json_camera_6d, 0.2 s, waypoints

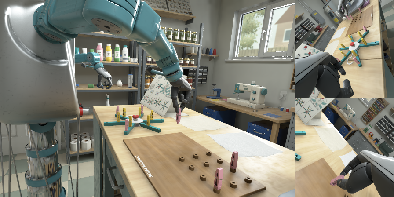R 125 42 678, -5 98 19, 81 -7 58, 0, tips 15 35 123, 17 56 125, 7 44 64. L -270 -57 1101, -5 98 18, -93 -12 35, 6, tips 17 -31 107, 18 -62 108, 6 -44 74. Base. Camera 316, 5 -98 -19
{"right": {"position": [0.125, 0.042, 0.678], "rotation": [-0.586, -0.178, 0.791, 0.809, -0.072, 0.584], "gripper": 0.000, "thumb": [0.015, 0.035, 0.123], "index": [0.017, 0.056, 0.125], "middle": [0.007, 0.044, 0.064]}, "left": {"position": [-0.270, -0.057, 1.101], "rotation": [-0.369, 0.152, -0.917, -0.928, -0.118, 0.354], "gripper": 0.006, "thumb": [0.017, -0.031, 0.107], "index": [0.018, -0.062, 0.108], "middle": [0.006, -0.044, 0.074]}, "base": [0.000, 0.000, 0.000]}

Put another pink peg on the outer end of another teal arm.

{"right": {"position": [0.099, 0.030, 0.733], "rotation": [-0.641, -0.177, 0.747, 0.767, -0.100, 0.634], "gripper": 0.000, "thumb": [0.017, 0.049, 0.119], "index": [0.019, 0.041, 0.119], "middle": [0.007, 0.044, 0.063]}, "left": {"position": [-0.270, -0.057, 1.101], "rotation": [-0.369, 0.152, -0.917, -0.928, -0.118, 0.354], "gripper": 0.007, "thumb": [0.017, -0.031, 0.107], "index": [0.018, -0.062, 0.108], "middle": [0.006, -0.044, 0.074]}, "base": [0.000, 0.000, 0.000]}
